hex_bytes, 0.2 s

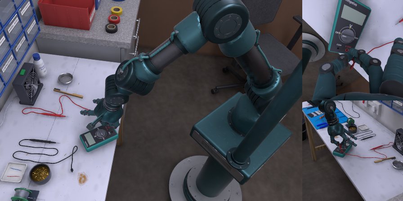R -99 825 553, -20 96 18, -79 -26 55, 0, tips 0 -9 143, 35 89 140, 12 -1 144, -12 8 147, -35 89 140. Camera 1654, 7 77 63, 100 -9 0

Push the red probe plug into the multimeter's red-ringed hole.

8137E882E80E7CF7FBFFF8007A6832800800800800842824800840826800800800
